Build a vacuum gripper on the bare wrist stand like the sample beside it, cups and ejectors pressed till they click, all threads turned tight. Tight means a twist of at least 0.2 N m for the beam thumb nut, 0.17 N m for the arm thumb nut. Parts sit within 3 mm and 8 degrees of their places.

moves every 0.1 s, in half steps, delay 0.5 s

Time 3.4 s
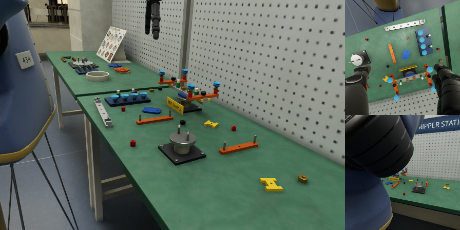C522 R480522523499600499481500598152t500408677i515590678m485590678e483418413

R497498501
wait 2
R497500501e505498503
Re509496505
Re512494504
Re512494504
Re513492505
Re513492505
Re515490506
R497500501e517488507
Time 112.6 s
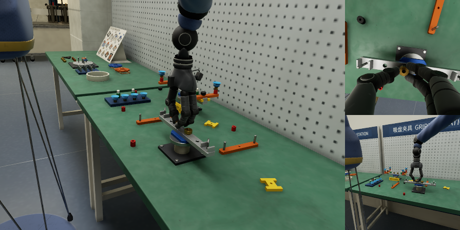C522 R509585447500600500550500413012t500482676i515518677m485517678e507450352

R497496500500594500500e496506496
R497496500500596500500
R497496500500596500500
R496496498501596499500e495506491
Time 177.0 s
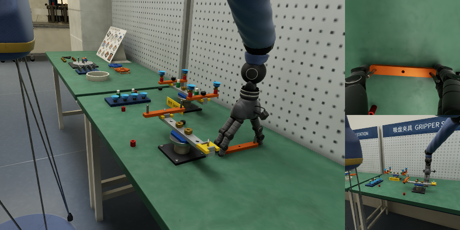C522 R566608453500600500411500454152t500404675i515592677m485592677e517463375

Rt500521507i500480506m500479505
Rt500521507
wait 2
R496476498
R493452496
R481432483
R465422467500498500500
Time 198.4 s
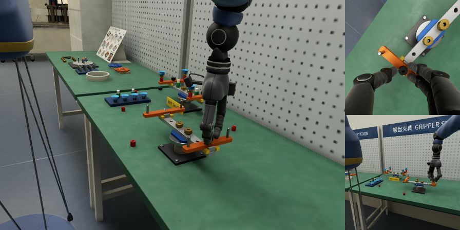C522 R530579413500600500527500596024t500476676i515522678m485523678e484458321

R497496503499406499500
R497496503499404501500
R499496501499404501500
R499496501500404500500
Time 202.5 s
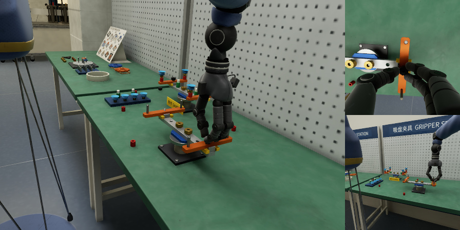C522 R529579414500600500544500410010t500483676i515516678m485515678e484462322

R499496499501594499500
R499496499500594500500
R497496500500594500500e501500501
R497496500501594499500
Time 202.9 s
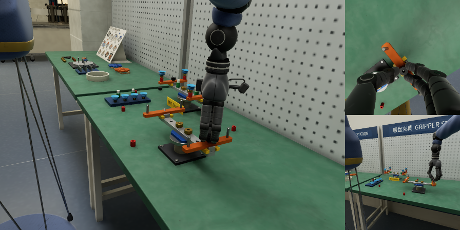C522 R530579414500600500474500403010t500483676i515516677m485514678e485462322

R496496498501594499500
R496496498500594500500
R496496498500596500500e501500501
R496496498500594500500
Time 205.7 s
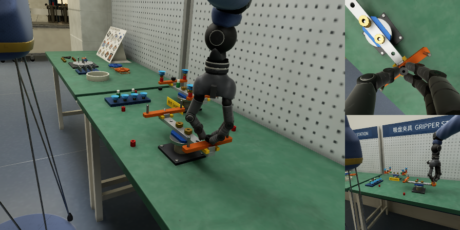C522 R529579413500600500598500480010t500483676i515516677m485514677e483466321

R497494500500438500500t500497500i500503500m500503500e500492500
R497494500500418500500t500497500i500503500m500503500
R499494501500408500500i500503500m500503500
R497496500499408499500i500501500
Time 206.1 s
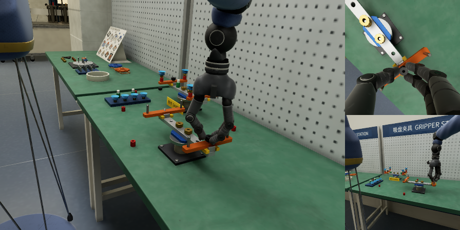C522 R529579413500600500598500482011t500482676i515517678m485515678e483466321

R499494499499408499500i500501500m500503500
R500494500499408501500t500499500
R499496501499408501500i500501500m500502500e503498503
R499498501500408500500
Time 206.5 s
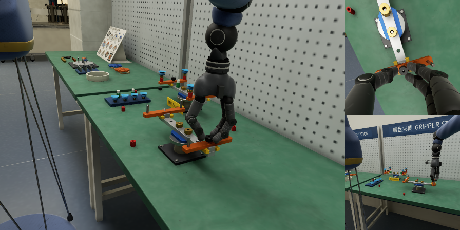C522 R529579413500600500596500526018t500478676i515520678m485518678e483464321

R499496501500408500500i500501500m500501500
R499496501499408499500
R499496501499406499500e503496503
R499498501500406500500
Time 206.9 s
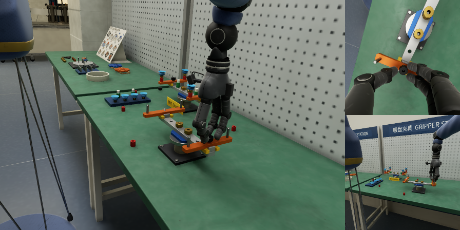C522 R530578413500600500557500582022t500477676i515522678m485521678e483465321

R499496501500406500500
R499496501499406499500
R499496501499404499500e503496503
R497498503499404501500
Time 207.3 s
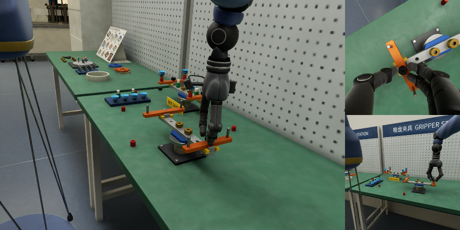C522 R530578413500600500490500600023t500476676i515522678m485522678e483464321

R498496504499404501500
R497496503499404499500
R497496503499404499500
R496498501500404500500e500496500
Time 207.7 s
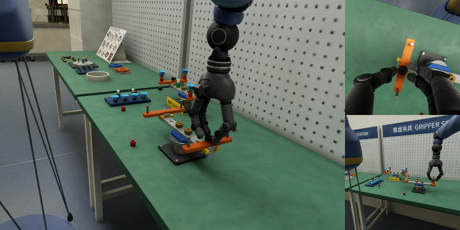C522 R530578413500600500427500568024t500476676i515523678m485523678e483464321

R496498501500404500500
R497496503500404500500
R496496501499404501500
R496496501499404499500
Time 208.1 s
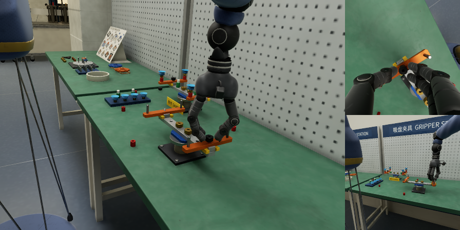C522 R530578414500600500400500502024t500476676i515523678m485523678e484463321

R496496501499404499500e500496500
R496496501500404500500
R496498501500404500500
R494500500499404501500
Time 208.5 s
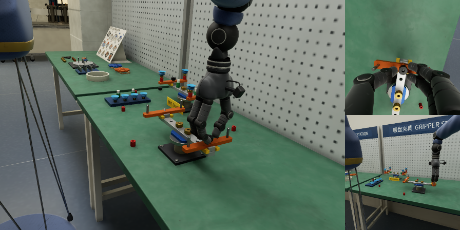C522 R530578414500600500424500435024t500476676i515523678m485523678e484463322

R494498500499406501500e501498501
R497498500500406500500
R497500500500416500500
R496500498500432500500
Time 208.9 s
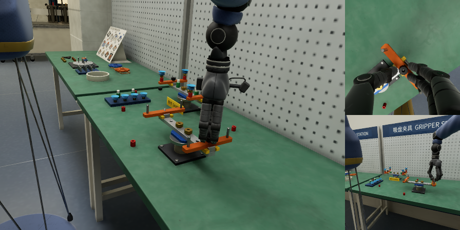C522 R530578414500600500487500401024t500476676i515523678m485523678e484462322

R497498500500454500500
R496496501499480499500
hold
R496498501500500500500
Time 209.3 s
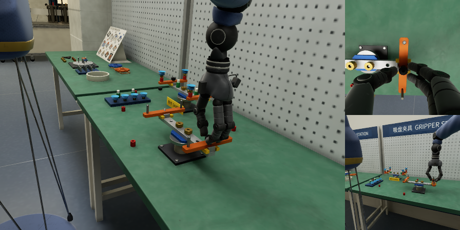C522 R530579414500600500556500417024t500476676i515523678m485523678e484462322

R497498500
hold
Rt500505500i500495500m500495500
hold
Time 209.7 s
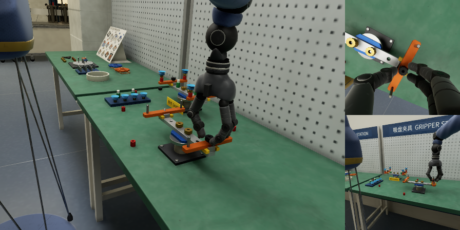C522 R529579414500600500581500442024t500476676i515523678m485523678e484462322

R496496501i500495500m500495500
R496496501500502500500t500499500i500495500m500495500
Ri500499500m500495500
R499496501500504500500m500495500
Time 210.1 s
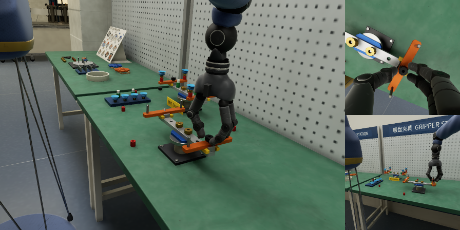C522 R529579414500600500582500442024t500476676i515523678m485523678e484462321

R497496503500508500500t500504499i500496499m500498499
R496498501500512500500t500511496i500491497m500493497
R496498501500526500500t500512496i500490497e501498501
R497496503500548500500t500512496i500490496m500490496
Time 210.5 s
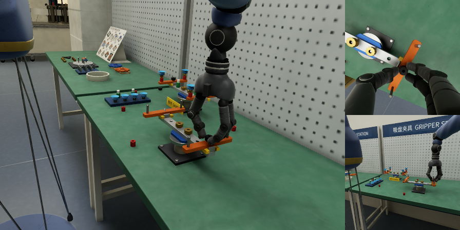C522 R529579414500600500581500442016t500480677i515518678m485517678e484462321

R497496503501568499500t500512496i500489496
R499496501501582499500t500512495m500489495
R499496501500590500500t500514494i500487495m500488495e503500503
R500496503500594500500t500516493i500486495m500487495
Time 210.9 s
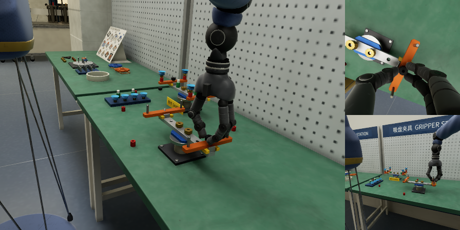C522 R529579414500600500578500437013t500481676i515517678m485515678e484462321

R500496503500594500500t500517492i500485494
R499496501501592499500m500487495
R500496500501592499500
R500496500500594500500e501500501
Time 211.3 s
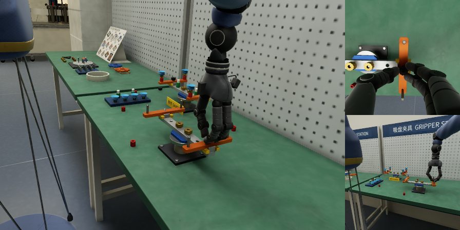C522 R529579414500600500540500408011t500482676i515516678m485514678e484463321

R500496500500594500500
R500496500500594500500
R499496499501594499500
R499496499501594499500e497498497
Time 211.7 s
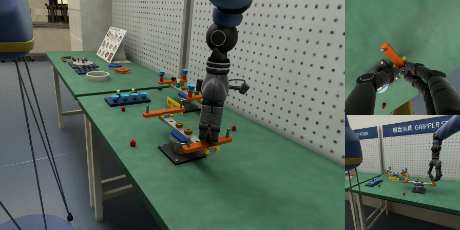C522 R530579414500600500471500404010t500482676i515516678m485514677e484463322

R499496499500592500500
R499496499500592500500
R496496498500594500500
R496496498500594500500
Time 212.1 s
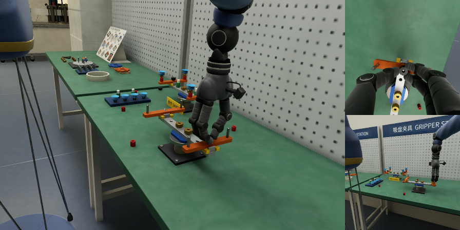C522 R530579414500600500415500447010t500482676i515516678m485514677e485463322

R496496498501594499500
R496496498501594499500e496496496
R496496498500594500500
R494496500500592500500
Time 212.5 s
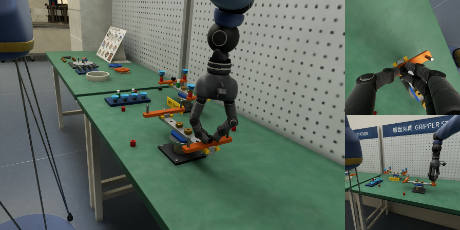C522 R531579414500600500401500514010t500482676i515516678m485514677e484463322

R494496500500592500500
R494496500500594500500
R494496500500594500500
R494496500500592500500e500498500
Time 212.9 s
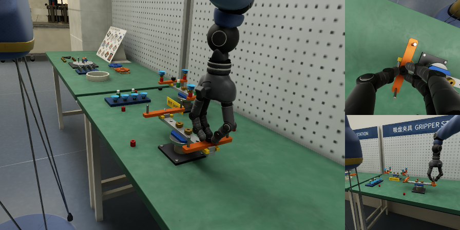C522 R530579413500600500435500576010t500482676i515516678m485514677e484464321

R493496501500594500500
R494496503501594499500
R494496503501592499500
R494496503500594500500
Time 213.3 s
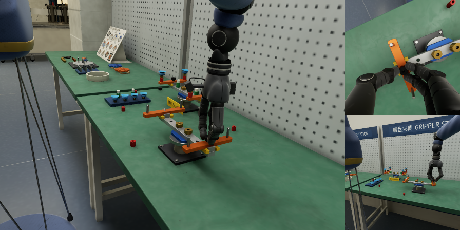C522 R530579413500600500500500600010t500482676i515516678m485514677e483465321

R494496503500594500500e503500503
R496496504500592500500
R496496504500584500500
R497496503500570500500
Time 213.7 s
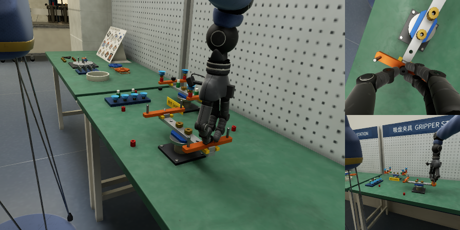C522 R530580413500600500565500576010t500482676i515516678m485514677e483465320

R497496503500546500500
R496496501500520500500
Rt500514494i500487495m500489496
Rt500511496i500489496m500492497
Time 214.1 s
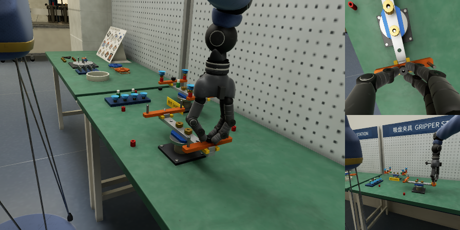C522 R529580413500600500599500516010t500482676i515516678m485514677e483465321

hold
R496496501500498500500t500506498i500494498m500496498
R496496501500496500500t500501500i500499500m500499500
R497496500500486500500t500499500i500501500m500501500
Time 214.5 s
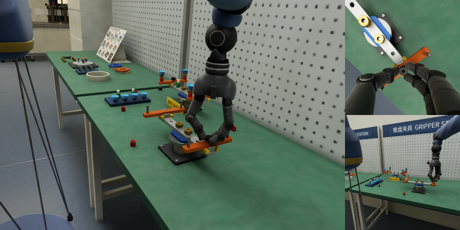C522 R529580413500600500598500480010t500482676i515516678m485514677e483466321

R499496501500472500500t500497500i500502500m500502500
R499496501500450500500t500497499i500503499m500503499
R497494500500424500500t500497499i500503499m500503499e500492500
R497494500500408500500m500503500
R499494501500406500500t500501500
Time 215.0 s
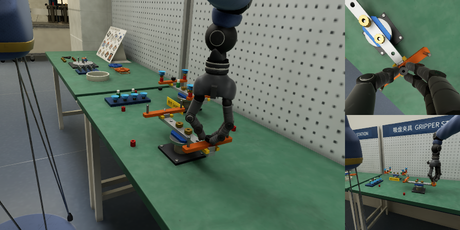C522 R529579413500600500598500481012t500481676i515517678m485515678e483466321

R500496500499408499500t500501500i500502500m500503500
R500496500499408499500t500500501
R499496501500408500500t500498501m500503501
R499496501499408501500m500502501e503496503
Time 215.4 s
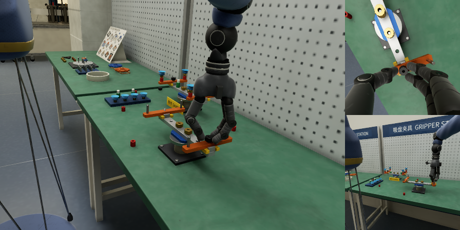C522 R529579413500600500598500519019t500478676i515520678m485518677e483465321

R497496500497408500500
R499496501499408499500
R499498501500406500500
R499496501500406500500
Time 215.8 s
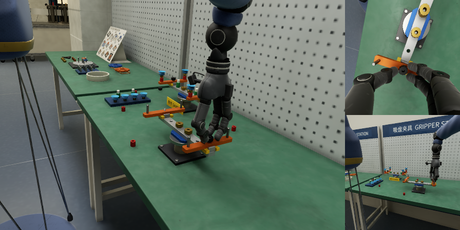C522 R530579413500600500562500578021t500478676i515522678m485521677e483465321

R499496501500404500500e503496503
R499496501500404500500
R500496503499404499500
R497496503499404499500
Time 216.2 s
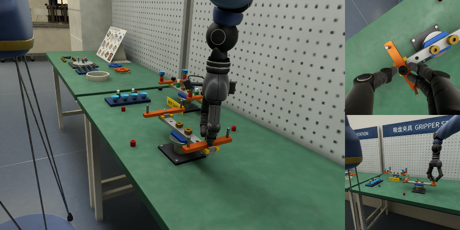C522 R530579413500600500497500600024t500476676i515523678m485523678e483464321

R497496503499404501500
R497498503499404501500e504496504
R497498503499404499500
R497496503499404499500
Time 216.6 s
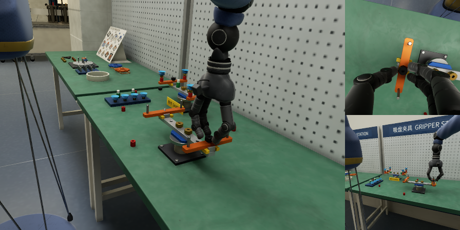C522 R530579413500600500431500573024t500476676i515523678m485523678e484464321

R496496501500404500500
R496496501500404500500
R496498501500404500500e501496501
R496498501500404500500
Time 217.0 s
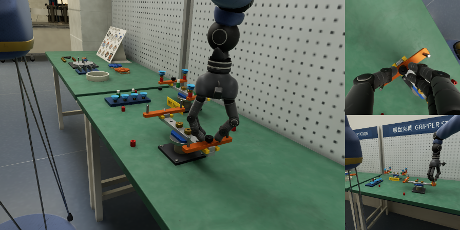C522 R530579413500600500400500508024t500476676i515523678m485523678e484464322

R496496501500404500500
R494496500499404499500
R496496501499404499500e501498501
R496498501499404501500
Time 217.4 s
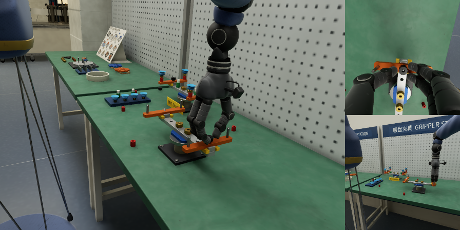C522 R530579414500600500420500440024t500476676i515523678m485523678e484463321

R496498501499406501500
R496500498500406500500
R496500498500412500500e499496499
R497498500500426500500
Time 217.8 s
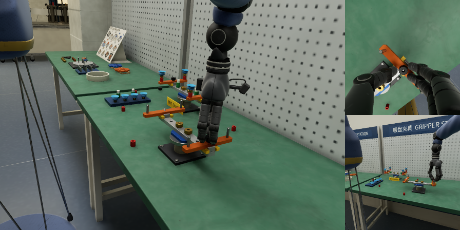C522 R530579414500600500481500402024t500476676i515523678m485523678e484463321

R497496503500446500500
R496498501500472500500
hold
hold
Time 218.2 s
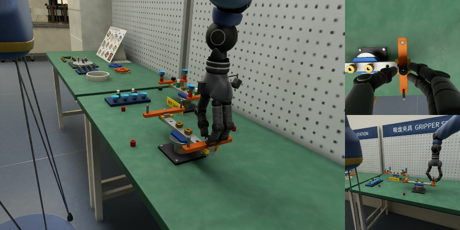C522 R530579414500600500551500414024t500476676i515523678m485523678e484463321

Rt500501500i500499500m500498500
R496496501499502499500t500505500i500496500m500494500
hold
R497496500500502500500t500505500i500496500m500494499
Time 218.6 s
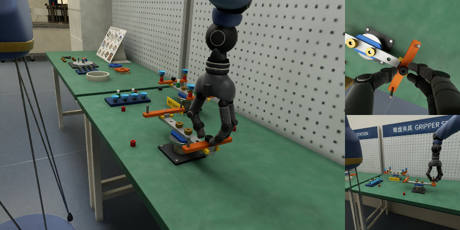C522 R529579414500600500581500442024t500476676i515523678m485523678e484462322

Rt500499500i500496500m500494499
R497498500500504500500t500499500i500499500m500495500
R497498503500510500500t500504499i500499500m500499500
R497496503500520500500t500513496i500494498m500495498
R497496503500538500500t500518493i500488496m500489495
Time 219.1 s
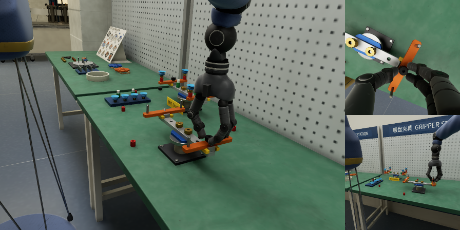C522 R529579414500600500581499441017t500480677i515520678m485518678e484462322

R499496501501556499500t500514494i500490496m500490495
R499496501501574499500t500514494i500490496m500489495
R499496501500588500500t500516494i500489496m500488496e503500503
R500496503500592500500t500518493i500487496m500487495
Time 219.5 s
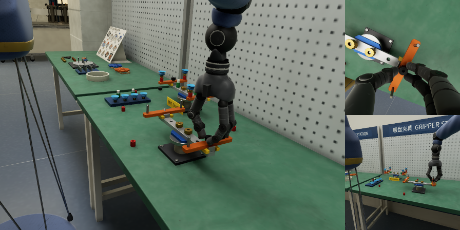C522 R529580414500600500578500438015t500479677i515518678m485515678e484462322

R500496503500594500500t500519492i500486495m500486494
R500496500500594500500m500485494
R499496499501594499500e497496497
R499496499501594499500
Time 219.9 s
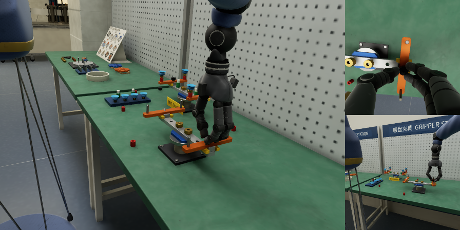C522 R529580414500600500547500412011t500482676i515517677m485514678e484463321

R499496499500594500500
R499496499500592500500
R499496499500592500500
R499496499500594500500
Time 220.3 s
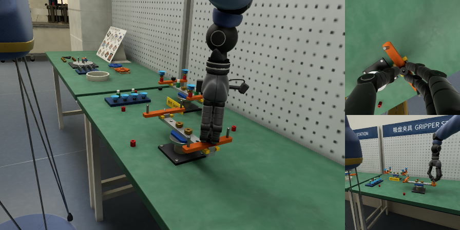C522 R530580414500600500479500402010t500483676i515517678m485514678e485463322

R497496497500594500500
R496496498500594500500e499500499
R496496498501594499500
R496496498501592499500
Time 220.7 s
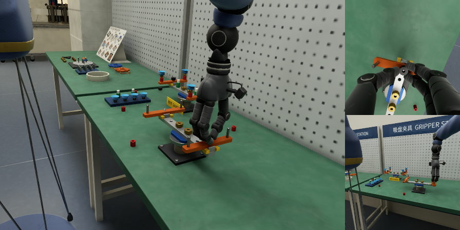C522 R530580414500600500420500439010t500483676i515517678m485514678e485463322

R496496498500594500500
R496496498500594500500e500500500
R494496500500592500500
R494496500500592500500
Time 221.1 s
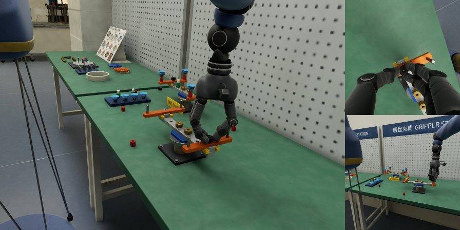C522 R531580414500600500400500506010t500482676i515517678m485514678e484464322

R494496500500594500500
R494496500501594499500e497496497
R494496500501592499500
R493496501500592500500
